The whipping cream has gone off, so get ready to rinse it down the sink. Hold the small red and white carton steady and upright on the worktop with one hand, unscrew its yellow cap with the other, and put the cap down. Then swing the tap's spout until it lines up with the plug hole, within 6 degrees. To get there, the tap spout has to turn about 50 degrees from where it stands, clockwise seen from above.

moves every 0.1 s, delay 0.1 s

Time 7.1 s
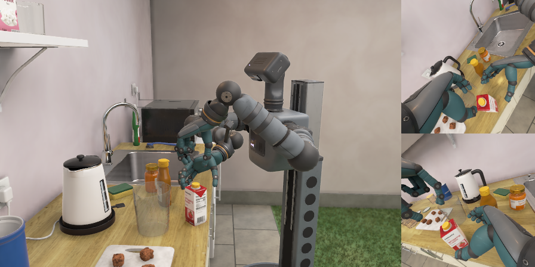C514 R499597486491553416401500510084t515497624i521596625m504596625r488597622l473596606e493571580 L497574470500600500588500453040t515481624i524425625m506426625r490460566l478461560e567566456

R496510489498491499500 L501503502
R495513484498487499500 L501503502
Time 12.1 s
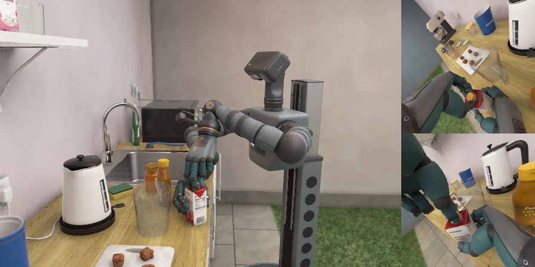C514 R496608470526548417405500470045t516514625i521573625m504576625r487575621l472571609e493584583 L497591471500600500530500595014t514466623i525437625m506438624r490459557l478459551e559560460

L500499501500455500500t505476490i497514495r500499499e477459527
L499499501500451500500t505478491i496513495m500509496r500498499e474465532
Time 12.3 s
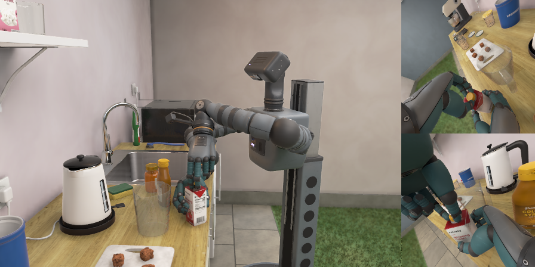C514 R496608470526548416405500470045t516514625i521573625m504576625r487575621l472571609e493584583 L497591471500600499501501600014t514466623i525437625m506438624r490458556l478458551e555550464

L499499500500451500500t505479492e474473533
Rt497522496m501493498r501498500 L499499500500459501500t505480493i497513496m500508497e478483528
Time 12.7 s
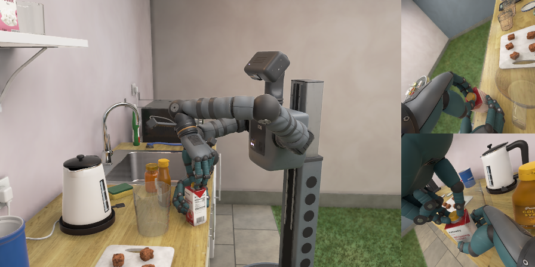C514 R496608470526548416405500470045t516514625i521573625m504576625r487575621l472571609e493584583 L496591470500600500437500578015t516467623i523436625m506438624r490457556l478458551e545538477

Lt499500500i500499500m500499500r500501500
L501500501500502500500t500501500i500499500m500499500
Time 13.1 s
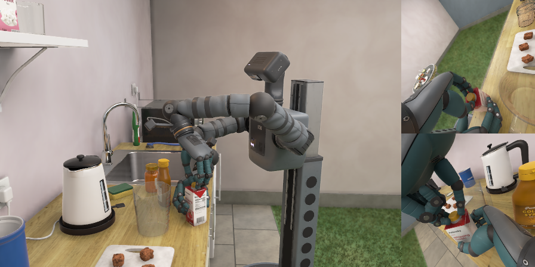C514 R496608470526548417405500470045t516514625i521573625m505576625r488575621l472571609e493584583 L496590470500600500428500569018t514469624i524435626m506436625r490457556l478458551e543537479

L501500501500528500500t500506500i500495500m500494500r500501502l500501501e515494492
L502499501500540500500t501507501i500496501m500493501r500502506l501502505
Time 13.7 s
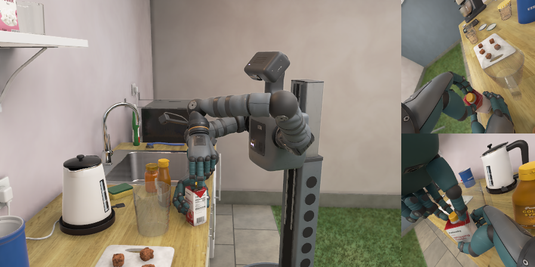C514 R496608470526549417405500470045t516514625i521573625m505576625r488575621l472571609e493584583 L497590470500600500500500600031t515476624i524430625m506429625r490459561l478460555e559535470

L502500501500553500500r500500502l500500502
L502499501500553500500r500500502l500500501
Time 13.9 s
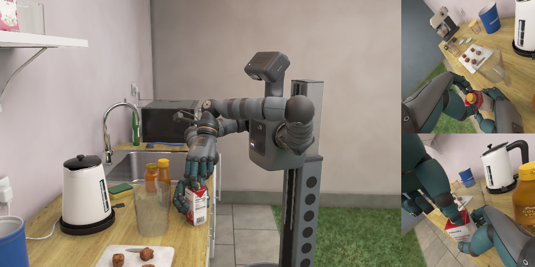C514 R496608470526549417405500470045t516514625i521573625m505576625r488575621l472571609e493584583 L497590470500600500539500592031t515477624i524430625m506430625r490459562l479461558e568539464

L502499500500552500500
L502499500500549500500r500500502
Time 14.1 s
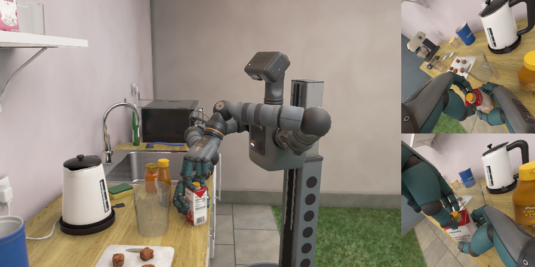C514 R496608470526549417405500470045t516514625i521573625m505576625r488575621l472571609e493584583 L497590470500600500572500569031t515477624i524430625m506430625r490459564l479461559e577546459

L501500500499547500500
L501500500499546500500
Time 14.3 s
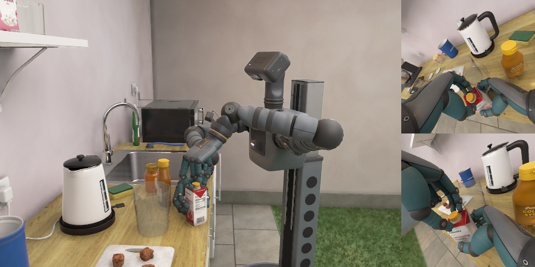C514 R496608470526549417405500470045t516514625i521573625m505576625r488575621l472571609e493584583 L497590470500600501592500538031t515477624i524430625m506430625r491459565l479461559e583553457

L501499499500545500500
L501499499500541501500
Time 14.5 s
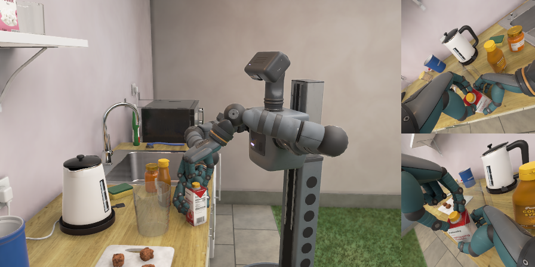C514 R496608470526549417405500470045t516514625i521573625m505576625r488575621l472571609e493584583 L497590470500600500600500505031t515477624i524430625m506430625r491460565l479461559e585557456

L500499500499535501500
L500499501499525500500t500495500i499504500m500505500
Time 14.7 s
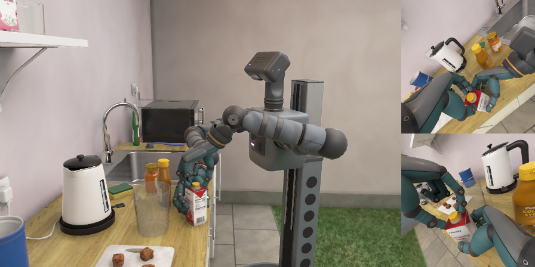C514 R496608470526549417405500470045t516514625i521573625m505576625r488575621l472571609e493584583 L497590469500600501597500474031t515477624i524430625m506430625r491460565l479461559e584558456

Lt500490500i499509500
L501500502500501500500t500496500i500504500m500505500
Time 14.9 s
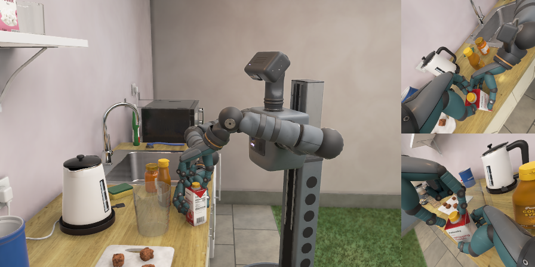C514 R496608470526548417405500470045t516514625i521573625m505576625r488575621l472571609e493584583 L497590469500600500589500455029t515476624i524431625m506431626r491460565l479461559e581557456

L502500501500497500500t500496500m500505500
L502500501500490500500t500501500i500501500m500501500
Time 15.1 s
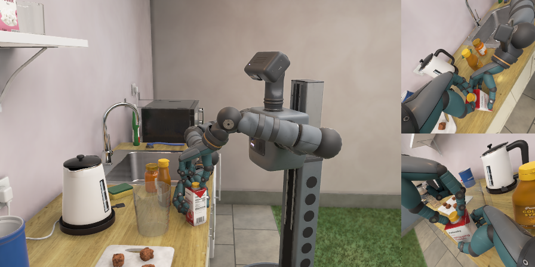C514 R496608470526548417405500470045t516514625i521573625m505576625r488575621l472571609e493584583 L497590470500600501589500454020t515470624i524435625m506435626r491460565l479461559e581557456

L502500501500480500500t501488496i499507498m500506497r500500499l500500499
L502500502499469500500t502475491i498514496m500512494r500500497l500500497
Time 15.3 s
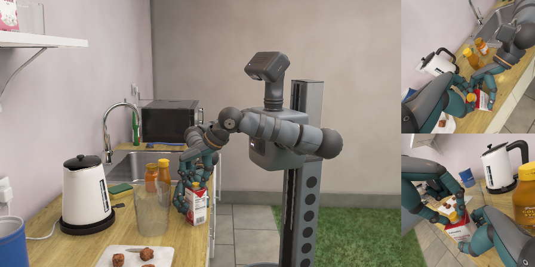C514 R496608470526548417405500470045t515514625i521573625m505576625r488575621l472571609e493584583 L497590470500600501591500460019t515470624i524435625m506436626r491460565l479461559e582558456

L501500502499460500500t504469486i497517494m499516492
L501499503500456500500t503470487i497517494r499500497
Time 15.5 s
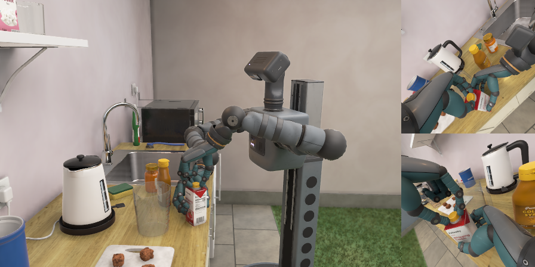C514 R496608470526548417405500470045t515514625i521573625m505576625r488575621l472571609e493584583 L497590470500600500598500481016t515467623i524436625m506436625r491459564l479461558e584558456

L500499503500453500500i497517494m500516493r499500497l501499498
L500499502500452500500l501499498e481478506
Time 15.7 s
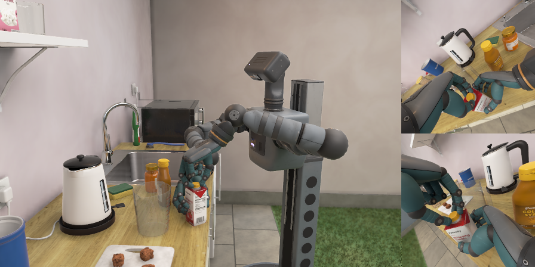C514 R496608470526549417405500470045t515514625i521573625m505576625r488575621l472571609e493584583 L498590470500600500599500514014t516466623i524436625m505437624r490460562l479461556e585557456

L500499502500450500500t503473488m500514494r500499497l501499498
L499498502500448500500t502474489i497516495m499513495l500500498
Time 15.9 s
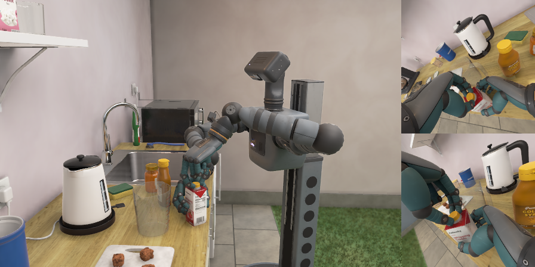C514 R496608470526549417405500470045t515514625i521573625m505576625r488575622l472571609e493584583 L497590470500600500588500548014t516466623i524436625m506438624r490460561l479460555e581553457

L499499502500447501500t502476490i498515495m500512495r500499497l500500498e458472519
Rt499521496m499493498r500498500 L499499502500447501500t502478491i498514495m501511495l500500498
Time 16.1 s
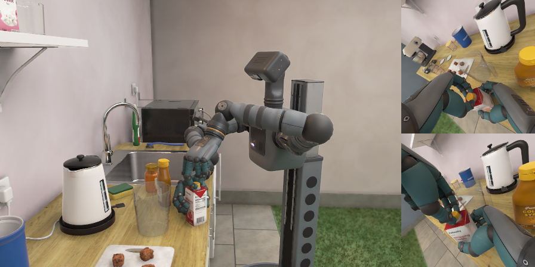C514 R496608470526549417405500470045t515514625i521573625m505576625r488575622l472571609e493584583 L497590470501600500563500577014t516466623i524436625m505438625r490459559l479459554e573547460

L499498501500447500500t502479492m500510496r500499498l500499498
L499499501500447500500t502480493i497512496m500509496e457488525
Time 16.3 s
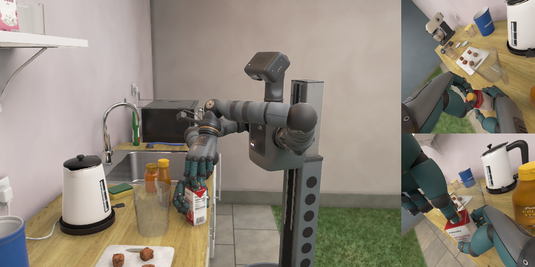C514 R496608470526548417405500470045t516514625i521573625m505576625r488575622l472571609e493584583 L497590471500600500528500596014t515467623i525437625m506438625r490459558l478460552e564541464

L500499501500447500500t502481493i497511496r500499499l500499499e462487529
L500499501500449500500
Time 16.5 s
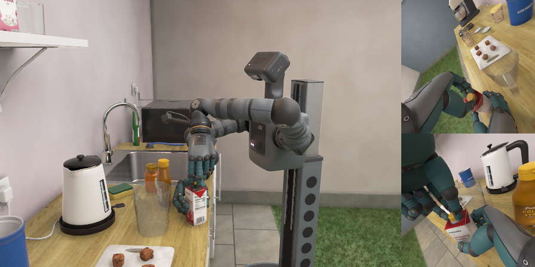C514 R496608470526549417405500470045t516514625i521573625m504576625r488575622l472571609e493584583 L497590471500600500488500599014t515467624i524437625m506438625r490458557l478459551e555539469

L499499501499457501500t502482494i498511497m500508497e472500521
L499499500499468501500t502481493e481498518
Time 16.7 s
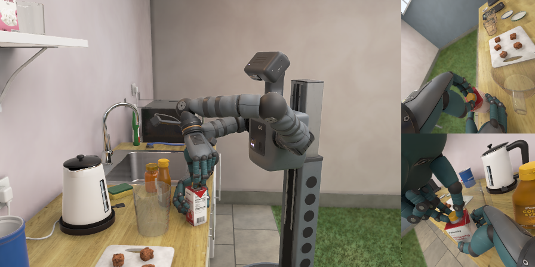C514 R496608470526548417405500470045t516514625i521573625m504576625r488575622l472571609e493584583 L497590471501600500451500587015t515467624i524437625m506438625r490458556l478458551e548537475

L500496500500483500500t502480492i498512496m500509496
L501494501
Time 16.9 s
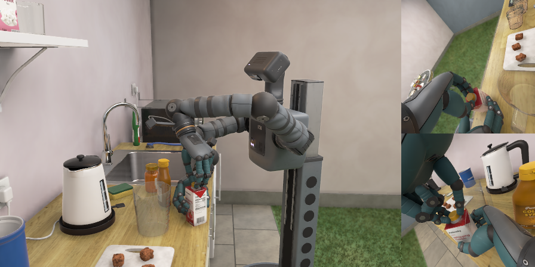C514 R496608470526548417405500470045t516514625i521573625m504576625r488575622l472571609e493584583 L496590470500600500431500572015t515467624i524437625m506437625r490457556l478458551e544536479

L501494501t502484495i498510497m500508497r500499499e499495504
L501494501t501487496i498508497m500506498e499494505
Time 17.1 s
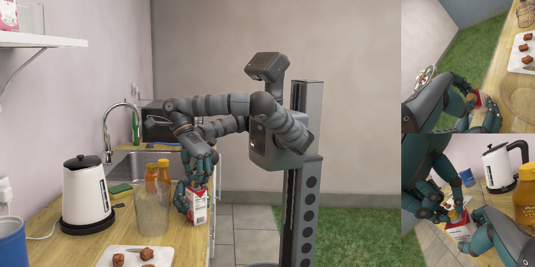C514 R496608470526548417405500470045t516514625i521573625m504576625r488575622l472571609e493584583 L496589470500600500427500569015t515467623i525437625m506437625r490457556l478458551e543536480

hold
Lt502486496
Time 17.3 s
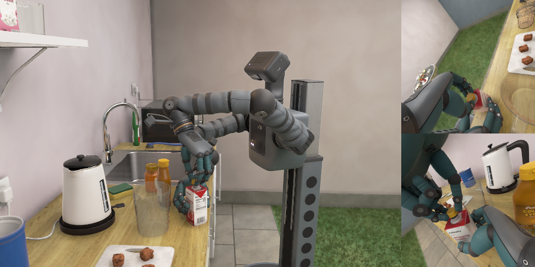C514 R496608470526549417405500470045t516514625i521573625m504576625r488575622l472571609e493584583 L496587470500600500428500569015t515467624i525437625m506437625r490457556l478458551e543534481

hold
Lt503485495
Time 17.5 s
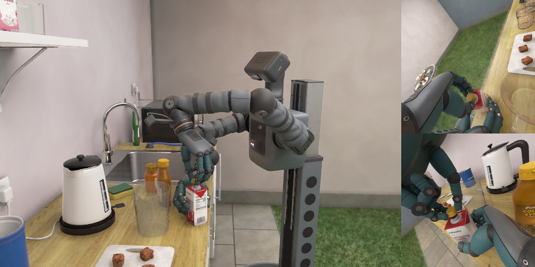C514 R496608470526548417405500470045t516514625i521573625m504576625r488575622l472571609e493584583 L496587470500600500428500569015t515468624i524437625m506437625r490457555l478458551e543534481

Rt498517497i500492498m500495499r500499500 L501499500i498509498
Rt499506500i500497500m500498500 L500494496
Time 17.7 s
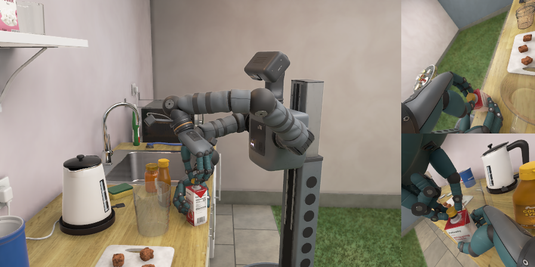C514 R496608470526548417405500470045t516514625i521573625m504576625r488575622l472571609e493584583 L496587470500600500428500569015t515468624i524437625m506437625r490457555l478458551e543534481

Rt500499500i500501500m500501500r500501500l500501500 L500488489500502500500t502485495m500507497
Rt500499500i500502500r500502500l500502500 L499486475500507500500e504497499
